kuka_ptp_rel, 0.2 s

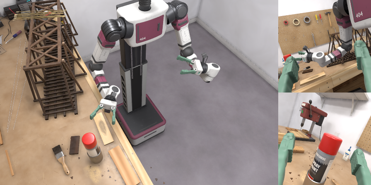R joints -16 24 97 -95 -42 -69, 408 -447 239, 76 -62 21, -64 -76 12, 100. L joints 18 9 77 -62 110 -79, 338 77 308, -41 -87 27, -90 43 0, 100. Torso joints 930. Camera 989 -559 1216, -52 29 -80, 49 87 0

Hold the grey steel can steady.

R: PTP_REL {A1 -0.15, A2 0.95, A3 -3.98, A4 4.48, A5 1.26, A6 2.96}
